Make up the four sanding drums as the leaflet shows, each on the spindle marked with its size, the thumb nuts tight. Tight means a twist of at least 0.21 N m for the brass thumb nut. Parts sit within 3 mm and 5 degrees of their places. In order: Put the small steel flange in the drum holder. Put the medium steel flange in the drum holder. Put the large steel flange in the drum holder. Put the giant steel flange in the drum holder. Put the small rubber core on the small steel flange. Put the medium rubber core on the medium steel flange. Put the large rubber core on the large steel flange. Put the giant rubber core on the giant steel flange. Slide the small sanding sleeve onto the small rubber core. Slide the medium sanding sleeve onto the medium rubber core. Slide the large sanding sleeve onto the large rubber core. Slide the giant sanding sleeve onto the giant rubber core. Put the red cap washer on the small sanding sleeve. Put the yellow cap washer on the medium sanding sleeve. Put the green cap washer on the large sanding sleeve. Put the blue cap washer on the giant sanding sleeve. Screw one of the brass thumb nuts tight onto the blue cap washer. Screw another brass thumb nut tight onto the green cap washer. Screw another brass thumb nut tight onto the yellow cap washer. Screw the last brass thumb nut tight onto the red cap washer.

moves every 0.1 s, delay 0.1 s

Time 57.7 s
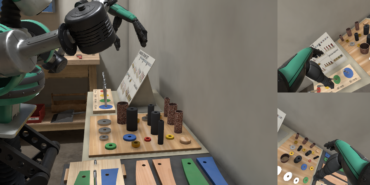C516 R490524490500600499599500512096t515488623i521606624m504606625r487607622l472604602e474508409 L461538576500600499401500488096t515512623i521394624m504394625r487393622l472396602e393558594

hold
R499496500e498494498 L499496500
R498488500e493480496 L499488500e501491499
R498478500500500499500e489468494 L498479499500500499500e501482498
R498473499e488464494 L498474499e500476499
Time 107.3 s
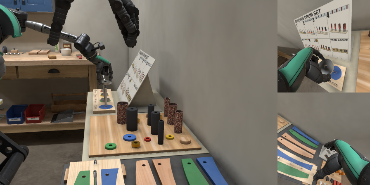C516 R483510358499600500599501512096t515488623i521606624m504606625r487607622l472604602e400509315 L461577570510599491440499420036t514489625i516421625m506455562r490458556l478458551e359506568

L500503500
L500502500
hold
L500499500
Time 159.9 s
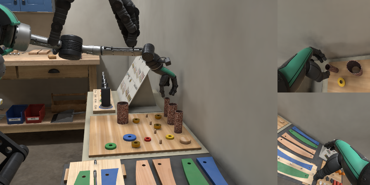C516 R483510357499600500599501512096t515488623i521606624m504606625r487607622l472604602e400509315 L534588543500600500419500441036t515478624i523427625m506428625r490460566l479461559e429534534

L500515500t500495499i500503500m500503499r500500499l500500499
L500510499t500496500i500504500m500504500r500499500l500500501
L500505500i500506500l500500501
Lt500498501m500503501l500500501
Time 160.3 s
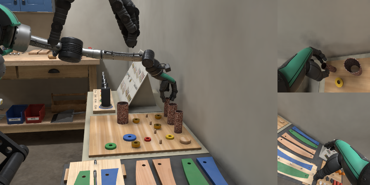C516 R483510358499600500599501512096t515488623i521606624m504606625r487607622l472604602e400509315 L534594543500600500419500441030t515475624i523429625m506430625r490460565l479461559e429536532

L500501500t500497500i500505500m500504500
L500501500t500496500i500506500m500504500
Lt499496500m500505500
Lt499501500i500505500m500499500
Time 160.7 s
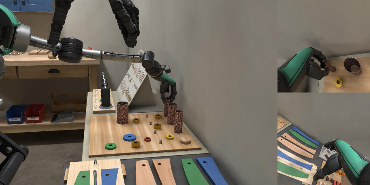C516 R483510358499600500599501512096t515488623i521606624m504606625r487607622l472604602e400509315 L534595543500600500419500441020t516471624i524436626m506435625r490460566l479461560e429536532

Lt500496499i500502499m500501499
Lt501490497i499503498m500503498r500500498l500500498
Lt502489497r500500497l501500497
L500498500
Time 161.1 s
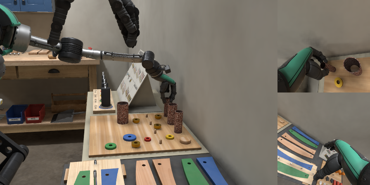C516 R483510358499600500599501512096t515488623i521606624m504606625r487607622l472604602e400509315 L534595543500600500419500441019t515471624i524438625m506436625r490460566l478461560e429536532

L499496500t501492498i500504499m500504499r500500497l501499497
L499493500r500500497
L499491500l501500498
L500488500r500500497l500500498
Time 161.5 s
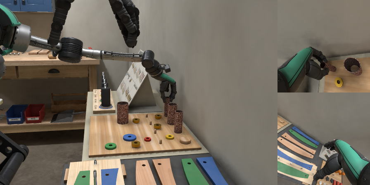C516 R483510357499600500599501512096t515488623i521606624m504606625r487607622l472604602e400509315 L534594543500600500419500441018t516470624i524438625m506436625r490460562l479460556e429536533

L500484500
L500477500500499500500r500499497l500500498
L498470499
L494461499500498500500m500505498r500499498l500499498
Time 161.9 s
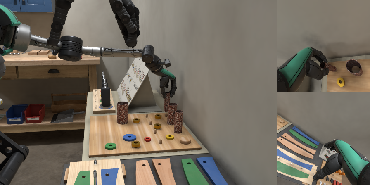C516 R483510358499600500599501512096t515488623i521606624m504606625r487607622l472604602e400509315 L534588543500600500419500441018t516470624i524438625m506436625r490460559l479460554e429534534

L488454500500497500500e493484517
L475455500500496500500e484486526
L462463500500495501500t500490498i499505499r499499499l500499499e475492532
L451478501499494501500t501489497i498506499m500506498e467499535
